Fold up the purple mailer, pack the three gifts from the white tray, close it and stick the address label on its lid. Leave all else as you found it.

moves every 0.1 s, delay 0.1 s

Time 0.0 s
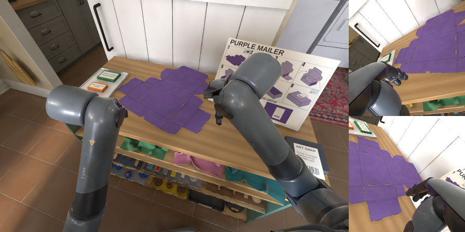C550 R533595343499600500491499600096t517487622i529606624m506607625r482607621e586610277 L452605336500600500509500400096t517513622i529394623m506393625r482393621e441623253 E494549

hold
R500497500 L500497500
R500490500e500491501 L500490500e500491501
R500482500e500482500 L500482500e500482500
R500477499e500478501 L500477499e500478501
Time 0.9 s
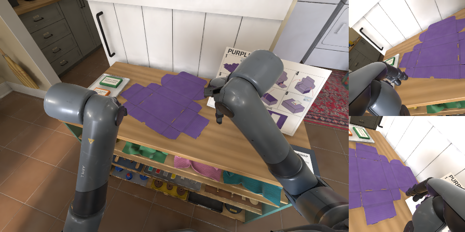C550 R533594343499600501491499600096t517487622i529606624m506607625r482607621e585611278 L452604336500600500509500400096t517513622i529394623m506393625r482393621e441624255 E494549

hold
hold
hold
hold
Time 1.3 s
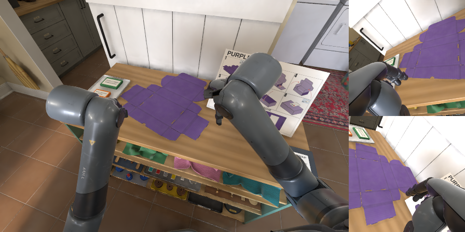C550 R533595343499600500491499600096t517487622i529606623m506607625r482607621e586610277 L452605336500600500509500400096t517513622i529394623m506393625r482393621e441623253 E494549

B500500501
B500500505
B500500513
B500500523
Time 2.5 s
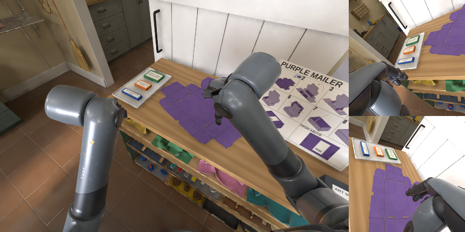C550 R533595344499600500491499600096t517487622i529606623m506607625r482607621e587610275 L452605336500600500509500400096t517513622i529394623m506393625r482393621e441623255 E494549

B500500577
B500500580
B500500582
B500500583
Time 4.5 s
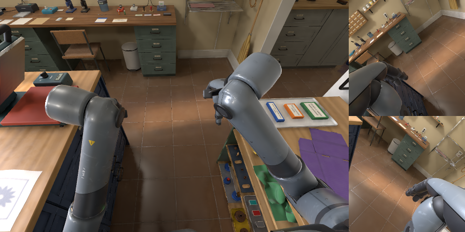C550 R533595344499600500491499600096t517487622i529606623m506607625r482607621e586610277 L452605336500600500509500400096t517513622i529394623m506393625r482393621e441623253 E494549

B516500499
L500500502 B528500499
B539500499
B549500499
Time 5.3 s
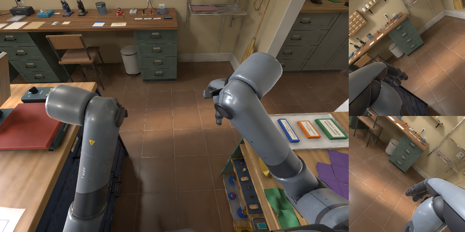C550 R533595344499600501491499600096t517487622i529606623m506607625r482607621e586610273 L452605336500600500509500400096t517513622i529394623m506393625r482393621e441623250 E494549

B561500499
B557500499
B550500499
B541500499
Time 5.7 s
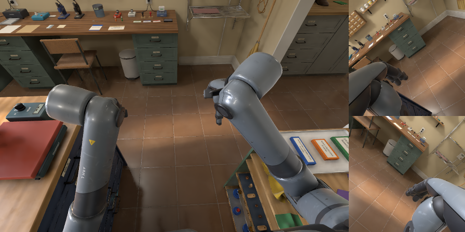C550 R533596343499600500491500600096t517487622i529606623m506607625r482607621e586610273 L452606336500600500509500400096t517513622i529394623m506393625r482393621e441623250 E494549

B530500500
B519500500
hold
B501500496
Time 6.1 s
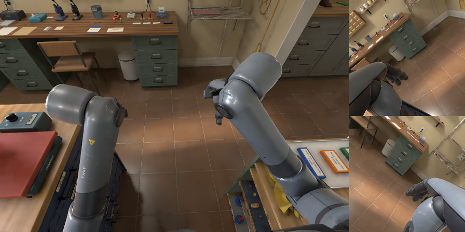C550 R533596343499600500491500600096t517487622i529606623m506607625r482607621e586610275 L452606336500600500509500400096t517513622i529394623m506393625r482393621e441623252 E494549

B499500490
B499500483
B500500476
L501501502 B500500470
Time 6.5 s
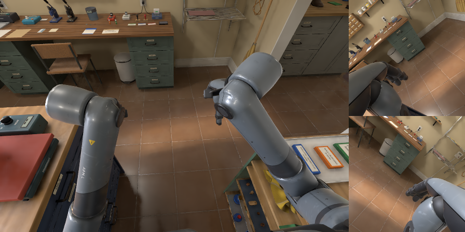C550 R533595343499600501491499600096t517487622i529606623m506607625r482607621e585610278 L452605336500600500509500400096t517513622i529394623m506393625r482393621e441623253 E494549

R501500500 B500500464
L501499499 B500500459
B500500453
B500500447
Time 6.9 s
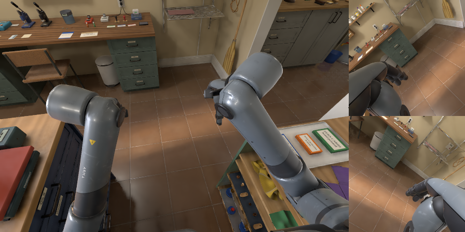C550 R533595343499600500491499600096t517487622i529606623m506607625r482607621e585610278 L453605336500600500509500400096t517513622i529394623m506393625r482393621e440623253 E494549

R501500500 B500500442
R501500500 L501500500 B500500438
B500500434
B500500430
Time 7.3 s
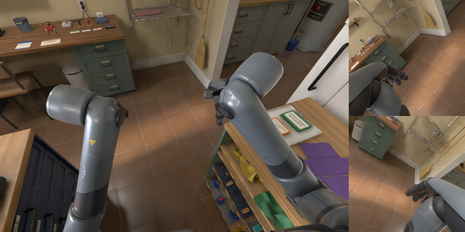C550 R533595343499600500491500600096t517487622i529606623m506607625r482607621e584610278 L453605336500600500509500400096t517513622i529394623m506393625r482393621e440623252 E494549

B500500426
B500500423
B500500420
L501500500 B500500418
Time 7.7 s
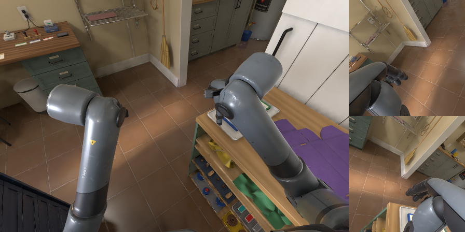C550 R533595343499600500491500600096t517487622i529606623m506607625r482607621e584610279 L453605336500600500509500400096t517513622i529394623m506393625r482393621e440623252 E494549

B500500417
B500500416
B500500415
B500500414
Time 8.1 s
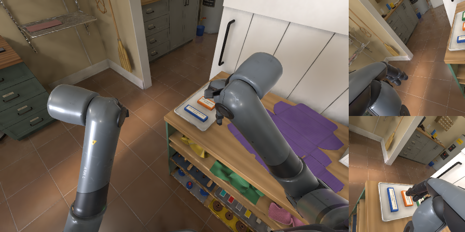C550 R533595343499600500491499600096t517487622i529606623m506607625r482607621e584610279 L453605336500600500509500400096t517513622i529394623m506393625r482393621e440623252 E494549

R501500499 B500500415
B500500416
B500500418
B500500420
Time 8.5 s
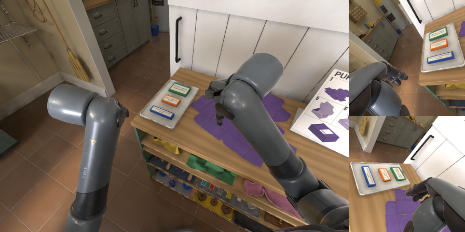C550 R534595343499600500491500600096t517487622i529606623m506607625r482607621e584610279 L453605336500600500509500400096t517513622i529394623m506393625r482393621e440623252 E494549

B500500423
B500500426
B500500429
R499500500 B500500433
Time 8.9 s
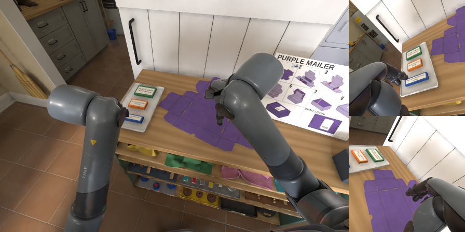C550 R534595343499600500491499600096t517487622i529606623m506607625r482607621e584610278 L453605336500600500509500400096t517513622i529394623m506393625r482393621e440623252 E494549

B500500438
L499500500 B500500443
R499499500 B500500447
B500500453
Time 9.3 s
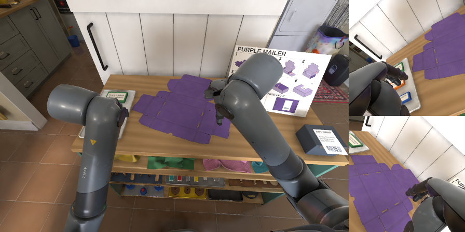C550 R533595343499600500491499600096t517487622i529606623m506607625r482607621e584610278 L453605336500600500509500400096t517513622i529394623m506393625r482393621e440623252 E494549

B500500459
L499500499 B500500464
B500500470
R499500500 B500500477
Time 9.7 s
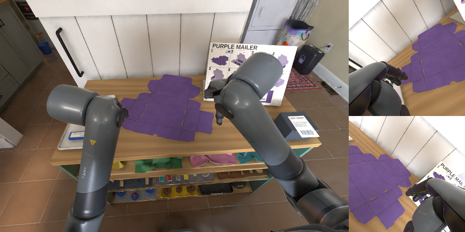C550 R533595343499600500491499600096t517487622i529606623m506607625r482607621e585610277 L453605336500600500509500400096t517513622i529394623m506393625r482393621e440623253 E494549

B500500484
L499500500 B500500490
R499500500
hold
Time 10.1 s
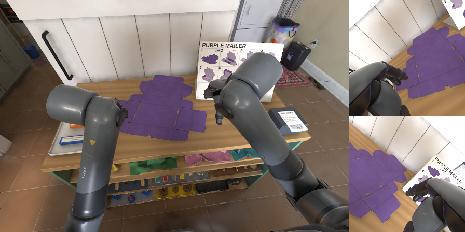C550 R533595343499600500491499600096t517487622i529606623m506607625r482607621e585610277 L452605336500600500509500400096t517513622i529394623m506393625r482393621e441623253 E494549

hold
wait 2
E505503
E518510
E528515
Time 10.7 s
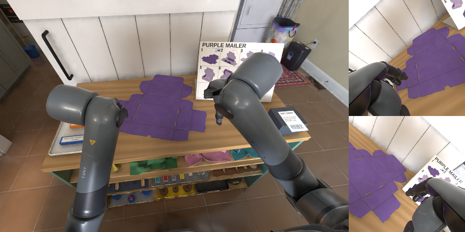C550 R533595343499600500491499600096t517487622i529606623m506607625r482607621e586610276 L453605336500600500508500400096t517513622i529394623m506393625r482393621e441623254 E494549

E525513
hold
hold
hold
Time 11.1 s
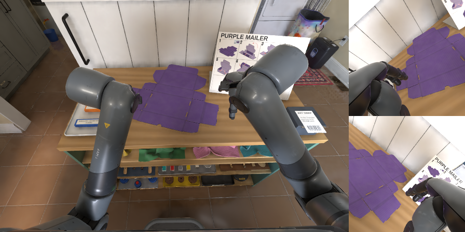C553 R544594340499600501501499600096t517487622i529606623m506607625r482607621e590609268 L463605341500600500498500400096t517513622i529394623m506393625r482393621e443622260 E500552

hold
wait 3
L501500500t511493502i501495498m500498500
Lt543468500i501488494m500490498r499495498
Lt560438484i503474484m500478494r499486495
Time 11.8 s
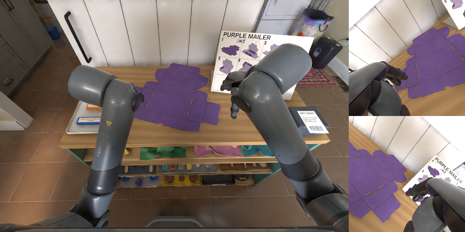C553 R545594340499600501502499600096t517487622i529606623m506607625r482607621e590609267 L464605341500600500498500400096t519512622i529393623m506393625r482393621e444622261 E500553

Lt547415464i504467475m500466486r497473485
Lt504411453i503475480m500468483r497470480
Lt481439464i501488488m500481488
Li500496496m500490491r499488489
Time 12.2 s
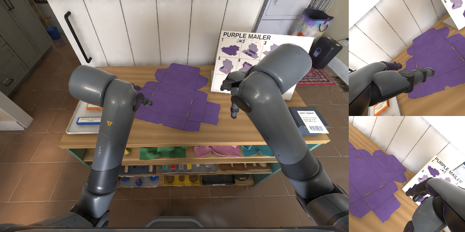C553 R545594340499600501502499600096t517487622i529606623m506607625r482607621e590609267 L464605341500600500498500400051t582428592i533362603m506359613r479368608e444622261 E500553

Lt488491496i500500499m500494493
Lt493496500i501496495
Rt511507502i501505498m500502500 Lt496498500
Rt543532500i501512494m500510498r499506498 Lt496498500m500499499
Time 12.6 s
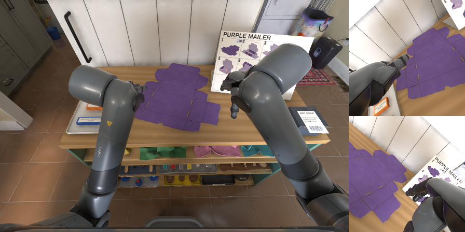C553 R545594340499600501502499600096t517487622i529606623m506607625r482607621e590609267 L464605341500600500498500400027t560398574i533362602m506348602r478356598e444622261 E500553

Rt560562484i503526484m500522494r499514495 Lt499500500
Rt547586464i504533475m500534486r497527485 Lt501500500
Rt504589453i503525480m500532483r497529480 Lt498499500i500501500
Rt481561465i501512488m500519488 Lt495498500i500498497
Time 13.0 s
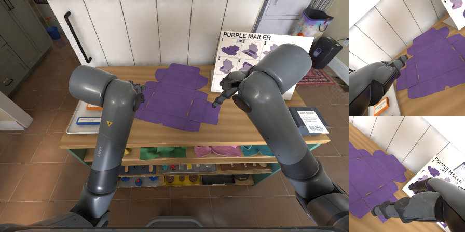C553 R545594340499600501502499600070t578542610i531628611m506629619r481621616e590609268 L464605341500600500498500400028t559397574i533360600m506347601r478356597e444622261 E500553

Ri500504496m500510491r499512489 Lt497499500i500497496
Rt488509496i500500499m500506493 Li500496496
R501500500t497502499i501504495 L500500501t502501500i500496496
R501507507500497500500r500501499 L501505509e489499504
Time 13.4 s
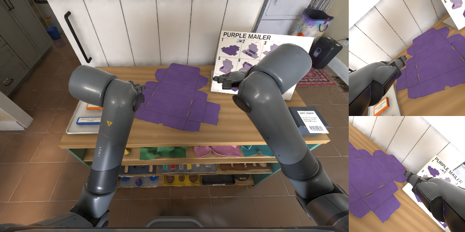C553 R545594340499600501502499600027t561602575i533639601m506650604r478643598e590609267 L464605341500600500498500400026t556396574i533360600m506347601r478356597e444622261 E500553

R502515517499494500500t500500499m500501499 L502511520501500500500i500497496e476497508
R503523528499490500500 L504518532502500500500e468493513
R504529535499488500500t498501500 L505523540503499500500e470491516
R505532538499487499500t498501500 L505525543503499500500e484492516
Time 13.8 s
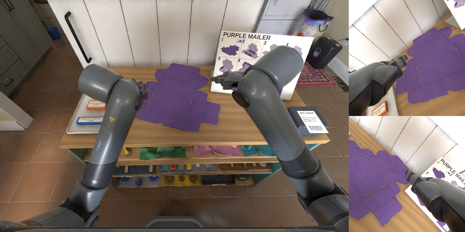C553 R546600347499600499493501600028t560602574i533640600m506653601r478644597e591609267 L466609350500600502498502400028t558397574i533358598m506347601r478356597e435620265 E500553

R505532538499486499500 L506524544503499499500
R505532537499486500500 L507524544503499499500
R505531537499486500500 L506525543504499500500
R505532538499486500500 L506525543504500500500
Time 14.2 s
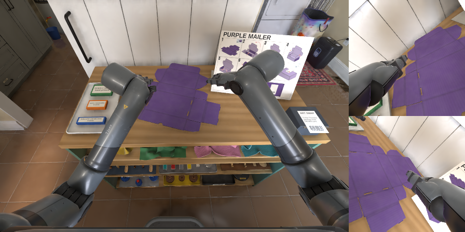C553 R548614363501600496473504596027t558603574i533640600m506653601r478644597e591606270 L469620369500600504499504400028t558397574i533358598m506347601r478356597e432617273 E500553

R504532538500486500500 L506525544504500500500
R504532538500487500500 L506525544504499500500
R504531537500487500500 L507525543504499500500e501484525
R503526531500488500500 L507524543e500480527
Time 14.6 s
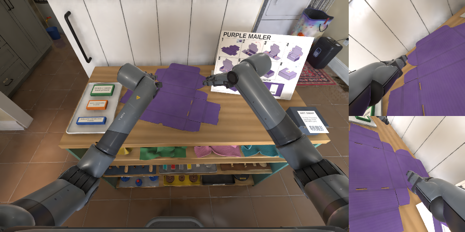C553 R551628379503600494453506588027t558603574i533640600m506653601r478644597e589602279 L471630388500600509500509400028t558397574i533358598m506347601r478356597e436612281 E500553

R502519523500491500500 L505524543504499499500e509480527
R501510513 L505520536e510482522
R501503504501499500500 L505515526503500500500e506484519
L503507514e502490511
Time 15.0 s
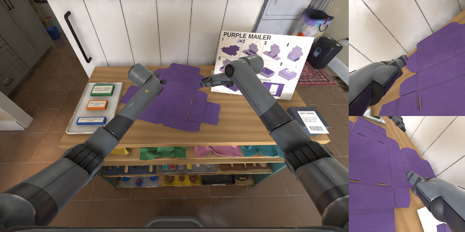C553 R552637389504600493442508581027t558603574i533640600m506653601r478644597e585598287 L474641406500599512502512401028t558397574i533358598m506347601r478356597e438603293 E500553

L502502504
L501500500
hold
hold
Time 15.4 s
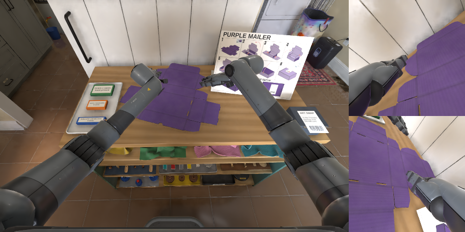C553 R552637390504600494442507581027t558603574i533640600m506653601r478644597e585598288 L475643410500599514501514401028t558397574i533358598m506347601r478356597e439601296 E500553

hold
R496503500500504500500 L500508504
R492507501501510500500 L500516508
R489512502501514500500 L500523512
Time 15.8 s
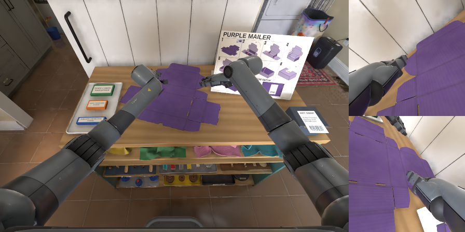C553 R551638390504600494446507584027t558603574i533640600m506653601r478644597e584598288 L475645411500599514501514401028t558397574i533358598m506347601r478356597e440600297 E500553

R488514502502517500500 L500526514500501500500
R487515501502518500500 L500523511
R486514501502518500500 L499517508
R485513501502518500500 L500515504
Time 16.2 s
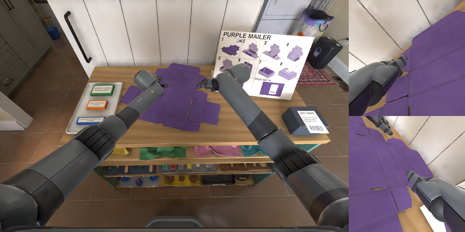C553 R545644391502600496469504595027t558603574i533640600m506653601r478644597e580603285 L475655416500599513501513401028t558397574i533358598m506347601r478356597e447595301 E500553

R486514501502518500500 L500516501
R486514501502517500500 L500514500
R486514501502517500500 L500511500
R488511501502514500500 L500506500
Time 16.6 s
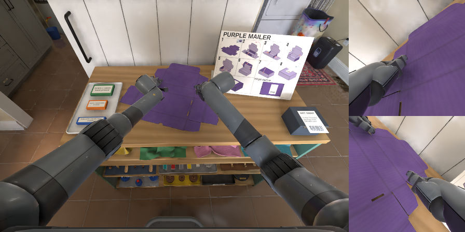C553 R539650392500600498496502600027t558603574i533640600m506653601r478644597e572607283 L475662417500599513501513401028t558397574i533358598m506347601r478356597e452592303 E500553

R492509500501510500500 Li500500499
R496511500501505500500 L500501499500500500500i500500499
R499515500 L500501500i500499498
R500515500
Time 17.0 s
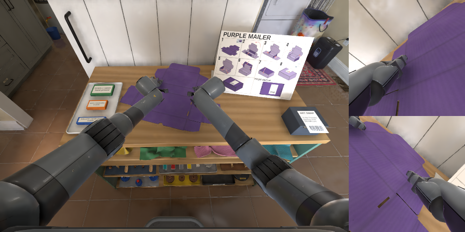C553 R536655392500600500508500600027t558603574i533640600m506653601r478644597e566609283 L475662417500599514500514401028t558397574i533358598m506347601r478356597e454591303 E500553

R500512500 Li500499497
R500507500 Li500499497
Li500499497
Ri500502496 Li500499496
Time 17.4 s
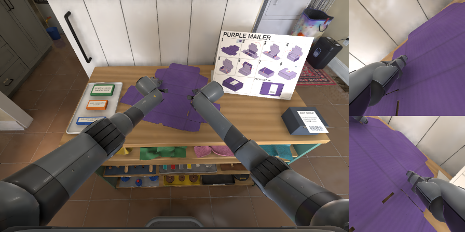C553 R536659392500600501508499600027t558603574i533641599m506653601r478644597e566610283 L475662417500599514500514401028t558397574i533358598m506347601r478356597e454591304 E500553

Ri500502496
Ri500503496 L500501500i500502499
R500503500i500503495 L500502500i500500499
R500504501i500503495 L500503500i500501502m500501501
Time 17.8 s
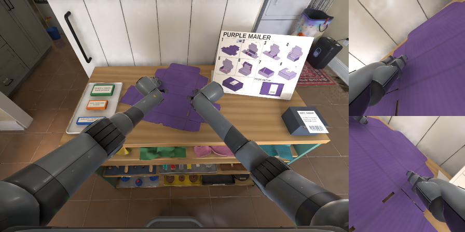C553 R536659392500600501508499600027t558603574i533641599m506653601r478644597e566610282 L475663417500599514500514401028t558397574i533358595m506346600r478356597e454591303 E500553

R500504501i500502495m500499501 L500503500i500500501
hold
Ri500499499 Li500501502m500502502
Ri500500499m500498502 Lm500502503
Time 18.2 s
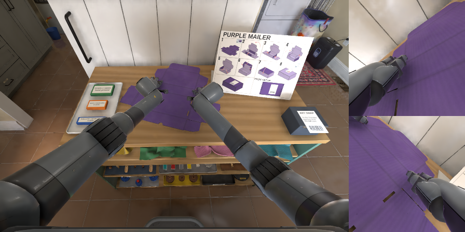C553 R536660392500600502508498600029t558603574i533643595m506654600r478644597e565610283 L475663417500599515500515401029t558397574i533357595m506346600r478356597e455591304 E500553

R500501500i500500502m500498503 L500502499
R500500498 L502502495i500501502
R499500495m500497503 L503501489
R498500493m500498503 L501500486m500502502
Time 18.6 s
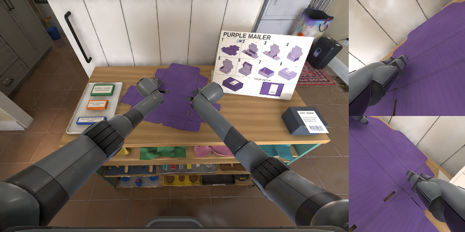C553 R536659391500600501508499600029t558603574i533644596m506655600r478644597e565610282 L476663416500599515501515401029t558397574i533357595m506346600r478356597e453593302 E500553

R497500491m500496504 L498500486499501500500m500503503
R497500489 L493499488497506500500m500502502
R498500488m500498502 L488498491495511500500m500502502
R498501485m500497503 L486497493494513500500
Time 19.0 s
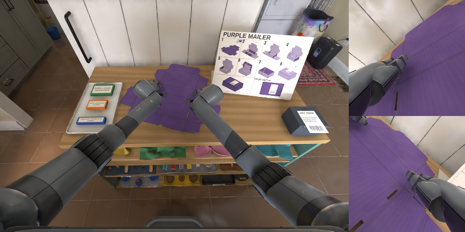C553 R535659387500600501508499600028t558603574i533643596m506653601r478644597e566612279 L474662410500599513494513401028t558397574i533358597m506347601r478356597e445600297 E500553

R498501482499499500500 L486497493494513501500
R503500480498493500500 L486497493494513501500i500500501
R508500477497486500500 L486497492494513500500
R511500476497483500500 L485496491494513501500m500502503
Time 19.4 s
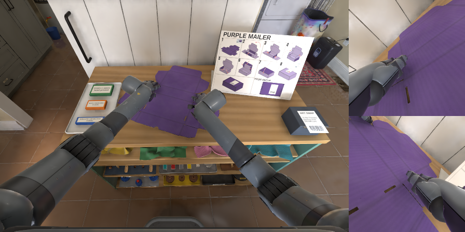C553 R536659379500600500501500600028t558603574i533643596m506653601r478644597e570615273 L468661407501600506474506404029t558397574i533357596m506347601r478356597e436600297 E500553

R512499476497482500500m500497504 L484496490494514502500i500500499
R512499477497482500500 L483496490494515502500i500501500
R511499478497482500500 L483496488494515502500i500499499
R510499480497483500500e526491491 L484496480495512501500i500500501
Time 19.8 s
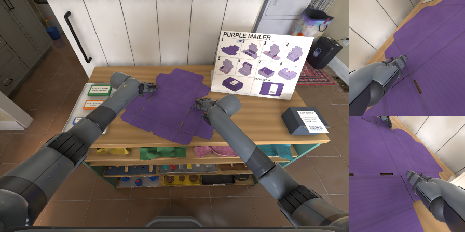C553 R540658369501600498474502597029t558603574i533643596m506654601r478644597e580615265 L461659403498600499453498412029t558397574i533358596m506346601r478356597e429598297 E500553

R510499481497484499500 L485497471496509501500i500500501
R509499483497485499500 L488498465497505501500i500501500m500503503
R507499485498486500500 L492500462i500499498
R506499488498488500500 L493501461499500500500
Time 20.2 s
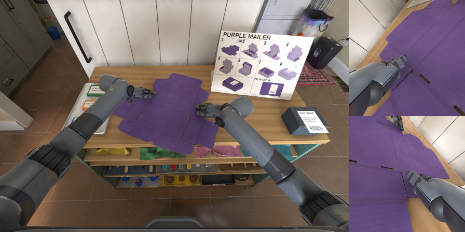C553 R544658361503600496452505588028t558603574i533643596m506653601r478644597e591611260 L455657390496600495443494418028t558397574i533358598m506347602r478356597e418601290 E500553

R504499490498491499500m500497503 L494501460i500499498e475509467
R502500493498495499500m500497503 L494501461i500498497
R500501495 L494501463
L495501466i500500499
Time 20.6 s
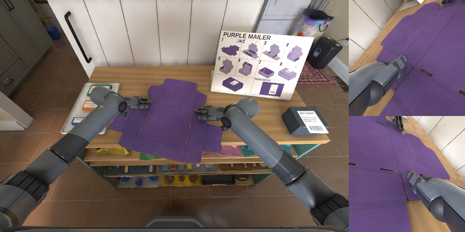C553 R546657357504600495442506581028t558603574i533643596m506652602r478644597e595609259 L452658373497600495443494418027t558397574i533359599m506347602r478356597e407605275 E500553

L496501469i500497497
L497501474i500498498
Rm500498502 L497501479i500498497m500501501
L498501485i500498497
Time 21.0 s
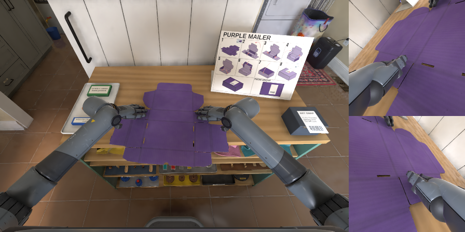C553 R546657356504600495442506582028t558603574i533643596m506652602r478644597e595609258 L450658360497600495443494418028t558397574i533358598m506347602r478356597e401607263 E500553

L499501491i500498497
L500500496i500498498
Lm500502502
L500501500i500498497
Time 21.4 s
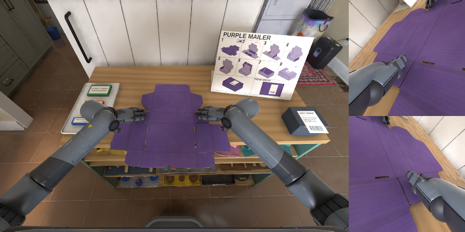C553 R546658356504600495443506582028t558603574i533643596m506653601r478644597e595609258 L449658356497600495443494418028t558397574i533358598m506347601r478356597e399607259 E500553

Li500497496
R500499500 L500499500
R500490502 L500490502i500498498
R500481500500499500500 L499481504i500498498m500502502
R500480483502494502500m500501499 L492484507501503500500m500499500
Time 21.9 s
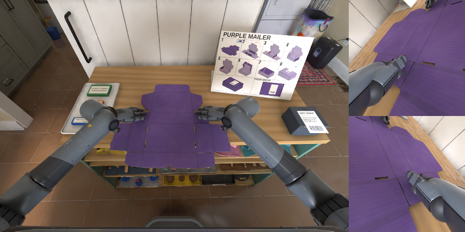C553 R546656356504600494443507582027t558603574i533643596m506651603r478644597e596609259 L449656357497600494443494418028t558397574i533357596m506348602r478356597e399606259 E500553

R499485463503488503500m500502498 L485493508501506499500m500499499
R496491457504485503500 L482497509501507498500m500499499
R492495461504484504500 L482498510502508498500
R490500467502484504500 L482500511503508498500m500498497
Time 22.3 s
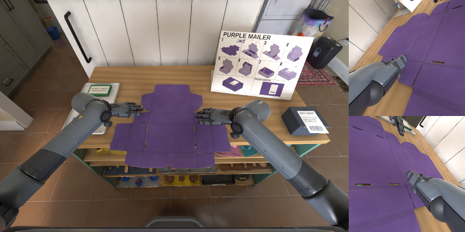C553 R545649344501600500431501572028t558603574i533643596m506652602r478644597e602606249 L444652360498600496437495422028t558397574i533356595m506349604r478356597e396603262 E500553

R489503472502483504500 L483500512502507497500m500501500
R488505475502483505500 L483500513502508497500m500497496
R488507476502483505500 L484499514503508498500
R487511480502484504500 L487499515503508498500
